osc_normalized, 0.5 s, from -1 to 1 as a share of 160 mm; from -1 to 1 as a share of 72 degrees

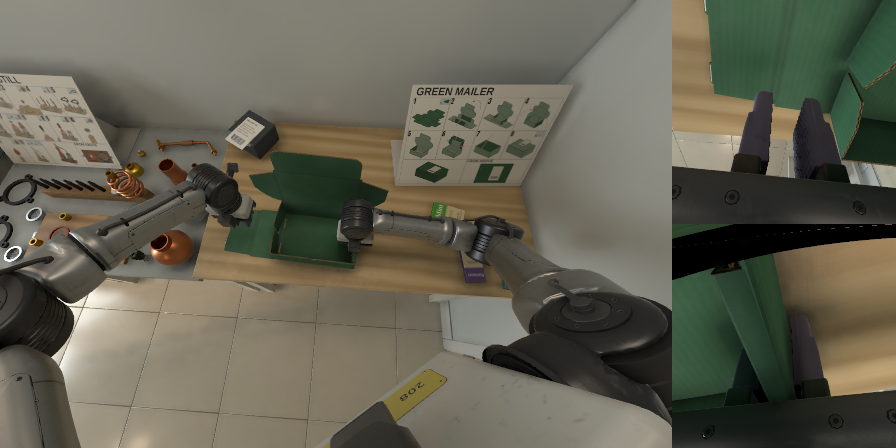R 363 -192 810, -4 -4 -100, -62 -78 6, 15. L 557 53 896, 0 0 -100, -63 -78 0, 20. Base. Head -31 69. Camera 208 -29 1515, 31 -19 -93, -52 -85 0

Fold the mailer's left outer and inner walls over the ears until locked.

[-0.002, -0.001, 0.005, 0.001, -0.001, -0.001, 0.76, 0.315, 0.403, -0.412, 0.000, 0.000, 0.000, 0.58, 0.000, 0.000, 0.000, 0.000, 0.000]
